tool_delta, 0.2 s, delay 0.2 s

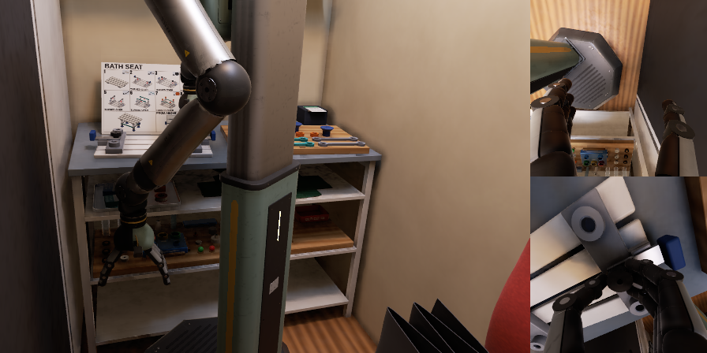R -247 439 1590, 1 100 0, 98 -1 -19, 30, tips 0 -23 144, 23 18 145, 0 24 147, -23 18 145. L -279 630 921, -1 100 -2, -96 -1 -29, 126, tips 0 76 145, 23 -74 147, 0 -74 147, -23 -74 147. Base. Camera 1301, 2 35 94, 100 -6 0

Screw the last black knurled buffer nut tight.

R501502500500501608485t500510497i500500500m500490498r500500500 L500500500 B500500500
